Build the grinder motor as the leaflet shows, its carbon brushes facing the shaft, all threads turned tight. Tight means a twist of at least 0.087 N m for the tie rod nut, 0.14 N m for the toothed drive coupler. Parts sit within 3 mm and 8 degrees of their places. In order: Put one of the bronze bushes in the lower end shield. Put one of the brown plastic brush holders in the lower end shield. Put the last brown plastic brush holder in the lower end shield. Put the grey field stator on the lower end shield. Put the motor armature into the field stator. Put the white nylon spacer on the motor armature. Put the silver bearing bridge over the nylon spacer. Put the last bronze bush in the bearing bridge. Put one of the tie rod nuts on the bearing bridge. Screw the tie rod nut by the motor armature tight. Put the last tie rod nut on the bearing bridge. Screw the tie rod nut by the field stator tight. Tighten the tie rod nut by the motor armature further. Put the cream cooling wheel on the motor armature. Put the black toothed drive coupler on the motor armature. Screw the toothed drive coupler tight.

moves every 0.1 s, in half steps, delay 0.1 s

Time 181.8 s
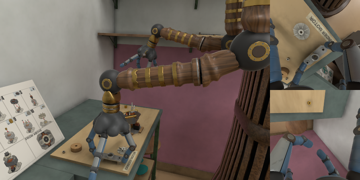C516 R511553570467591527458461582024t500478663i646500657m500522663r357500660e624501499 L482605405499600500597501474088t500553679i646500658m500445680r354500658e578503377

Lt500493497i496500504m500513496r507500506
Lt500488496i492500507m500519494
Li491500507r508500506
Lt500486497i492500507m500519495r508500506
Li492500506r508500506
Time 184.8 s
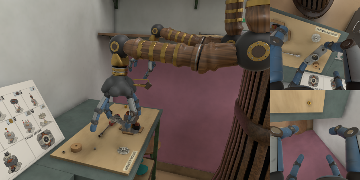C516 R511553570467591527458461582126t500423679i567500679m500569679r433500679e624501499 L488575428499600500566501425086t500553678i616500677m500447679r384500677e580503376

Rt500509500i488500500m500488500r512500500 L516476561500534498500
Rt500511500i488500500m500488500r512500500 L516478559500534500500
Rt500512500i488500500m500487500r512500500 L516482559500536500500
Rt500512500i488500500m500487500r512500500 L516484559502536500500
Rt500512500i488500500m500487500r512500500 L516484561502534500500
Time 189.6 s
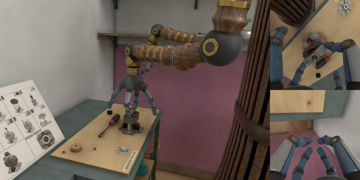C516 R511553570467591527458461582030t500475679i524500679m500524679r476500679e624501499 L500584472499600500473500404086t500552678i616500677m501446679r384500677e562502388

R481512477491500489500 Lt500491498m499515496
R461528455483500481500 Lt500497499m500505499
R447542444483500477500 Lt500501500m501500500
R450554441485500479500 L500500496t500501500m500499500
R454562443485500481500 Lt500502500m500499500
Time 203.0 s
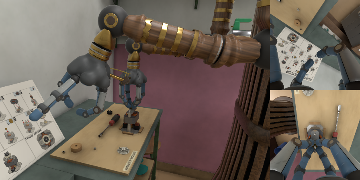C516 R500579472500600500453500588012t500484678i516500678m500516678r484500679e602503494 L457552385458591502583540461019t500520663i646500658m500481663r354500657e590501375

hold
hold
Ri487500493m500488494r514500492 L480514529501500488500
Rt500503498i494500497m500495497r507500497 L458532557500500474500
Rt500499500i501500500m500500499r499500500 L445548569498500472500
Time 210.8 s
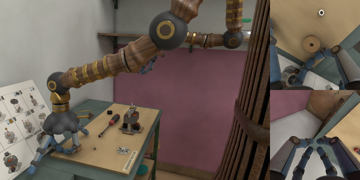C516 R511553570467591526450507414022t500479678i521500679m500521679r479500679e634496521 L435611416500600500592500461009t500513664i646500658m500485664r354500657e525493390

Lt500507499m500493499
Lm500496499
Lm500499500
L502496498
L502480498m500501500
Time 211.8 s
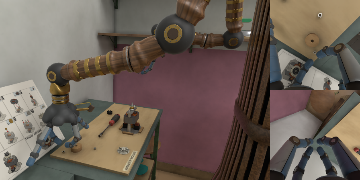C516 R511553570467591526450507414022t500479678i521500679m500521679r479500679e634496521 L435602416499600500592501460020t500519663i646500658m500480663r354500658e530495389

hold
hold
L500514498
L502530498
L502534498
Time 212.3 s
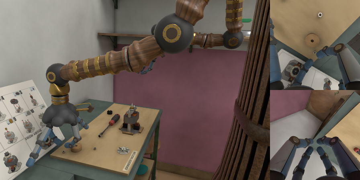C516 R511553570467591526450507414022t500479678i521500679m500521679r479500679e634496521 L435605416500600500592500461020t500519663i646500658m500480663r354500658e527494389

L502530498
L502522498
L500512498
L502506498
L502504498
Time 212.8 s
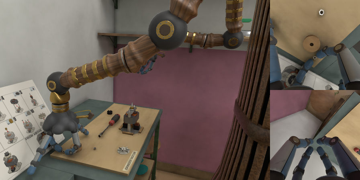C516 R511553570467591526450507414022t500479678i521500679m500521679r479500679e634496521 L434611416500600500592500461020t500519663i646500658m500480663r354500658e524493390

L502502498
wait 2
Lt500495500m500505500
hold
Lt500495500m500505500
Lt500495500m500505500
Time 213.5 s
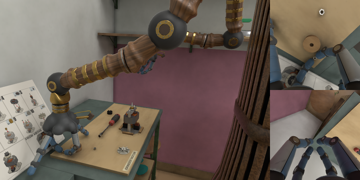C516 R511553570467591526450507414022t500479678i521500679m500521679r479500679e634496521 L434611416499600500592500461010t500515663i646500658m500485663r354500658e524493390

Lt500495500m500505500
Lt500500499m500501500
Lt500499498i498500502m500503497r502500502
Lt500498497i493500506m500505495r507500506
Lt500497498i493500506m500505497r507500506
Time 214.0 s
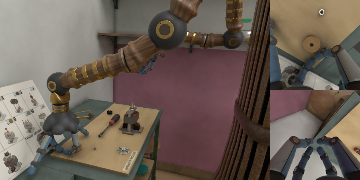C516 R511553570467591526450507414022t500479678i521500679m500521679r479500679e634496521 L434611416500600500592500461006t500513662i645500659m500487662r355500659e524493390

Li492500506m500504498r508500506
Li492500506r508500506
Li492500506r508500506
Li492500506r508500505
Rt500494501i506500500m500506501r494500500 L502496498
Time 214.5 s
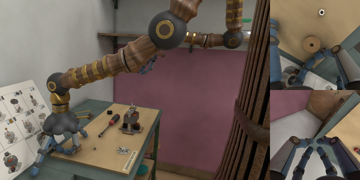C516 R511553570467591526450507414022t500479678i521500679m500521679r479500679e634496521 L434611416500600500592500460005t500512662i637500665m500488662r368500669e524493390

Rt500489501i511500500m500511501r490500500 L502486496
Rt500490500m500509500 L502476496i494500504r505500503
L500466498r506500503
L504456502500494502500i497500502
Rm500501500 L513448509500486500500i497500502r503500502
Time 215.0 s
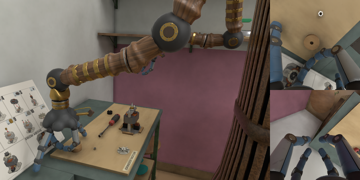C516 R511553570467591526450507414043t500468679i531500679m500531679r469500679e634496521 L434605416499600500592501461004t500512662i630500670m500488662r377500674e529495389

L529440520500478500500
L548434533500472500500
L563438546500466498500
L573448555500464498500
L578460559500464498500r499500499
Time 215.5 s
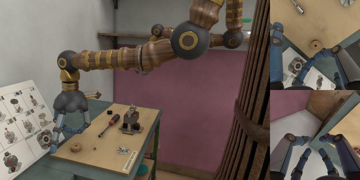C516 R511553570467591526450507414044t500468679i532500679m500531679r469500679e634496521 L446589424499600500599501485004t500512662i627500672m500488662r378500675e545500388

L580466561500462498500
L582472563500462498500
L584478564502464500500r501500500
L584482564502464500500
L584484564500464498500
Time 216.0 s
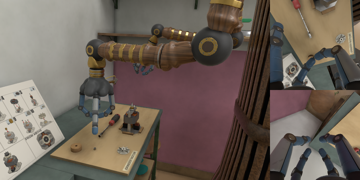C516 R511553570467591526450507414044t500468679i532500679m500531679r469500679e634496521 L470580443498600500597502524004t500512662i627500672m500488662r379500674e559502386

L582486559500462498500
L580490559502464498500
L575494555502466498500
L569498549502466498500
L558502540502466500500
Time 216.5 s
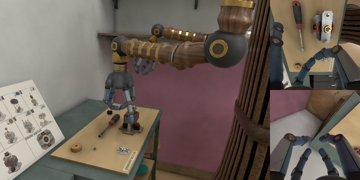C516 R511553570467591526450507414044t500468679i532500679m500531679r469500679e634496521 L489578457499600499585501553004t500512662i627500672m500488662r379500674e565503384

L544504531500468500500
L529504520500478498500
L512502507502490498500
hold
hold
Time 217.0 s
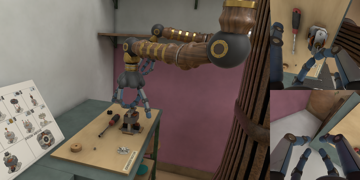C516 R511553570467591526450507414044t500468679i532500679m500531679r469500679e634496521 L498579464499600500572501569004t500512662i627500672m500488662r379500674e566503385

hold
L502500498500502500500
L502504498
L500506498
L500506496
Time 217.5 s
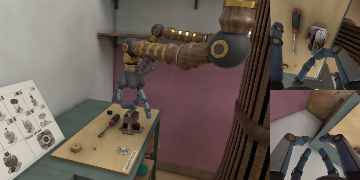C516 R511553570467591526450507414044t500468679i532500679m500531679r469500679e634496521 L498580464500600500573500568004t500512662i627500672m500488662r379500674e566503385

L500506496
L502506496
L502506498
L502506498
L502506498
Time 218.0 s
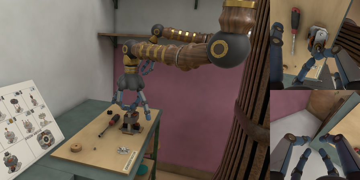C516 R511553570467591526450507414044t500468679i532500679m500531679r469500679e634496521 L498582464500600500573500568004t500512662i627500672m500488662r379500674e566503385

L500506498
hold
hold
L500500496500540502500t500497499
L500500496500578500500
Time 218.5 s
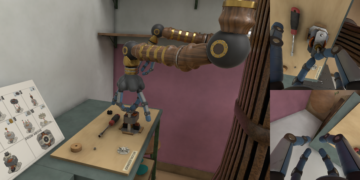C516 R511553570467591526450507414044t500468679i532500679m500531679r469500679e634496521 L498583464500600500575500566004t500512662i627500672m500489662r379500674e566503385

L500500496500590500500
L500502496500592500500
L500502496500592500500
L500502496500592500500
L500500496500592500500
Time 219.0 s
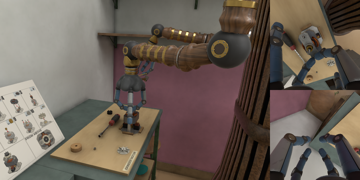C516 R511553570467591526450507414044t500468679i532500679m500531679r469500679e634496521 L498583464499600500599501485003t500512662i627500672m500488662r379500674e566503384

L500500496498592500500
L500502498498590500500
L500502498500590500500
L500500498500592500500
L500500498500584500500
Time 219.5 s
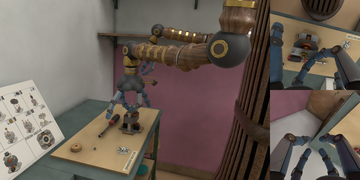C516 R511553570467591526450507414044t500468679i532500679m500531679r469500679e634496521 L498583464499600500552500415003t500511662i627500672m501488662r379500674e566503385

L500500498500552500500
hold
hold
hold
L500502498500494500500t500499499m500502499
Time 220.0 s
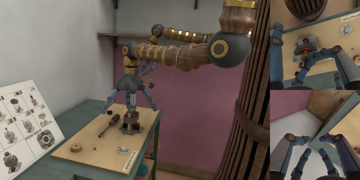C516 R511553570467591526450507414044t500468679i532500679m500531679r469500679e634496521 L498583464499600500522500403003t500511662i627500672m501488662r379500674e566503385

L500502498500484500500t500500499m500501500
L502502496500452500500t500501500m500499500
L502504496500422500500t500502500m500498500
L502502498502408500500t500503500m499497500
L502500498502406500500t500503500m499496500
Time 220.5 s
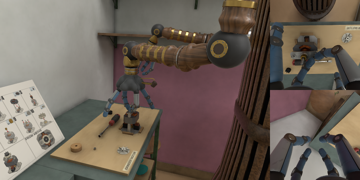C516 R511553570467591526450507414044t500468679i532500679m500531679r469500679e634496521 L497583464499600500561500421006t500513662i627500672m501487662r379500674e566503385

L502500496500408500500t500503500
L500500496500408500500i506500496r492500496
L500498498502408500500t500501501i512500492m500499501r485500491
L502498498502408502500t500501501i512500491r484500490
L502500498500406500500i510500492r485500489
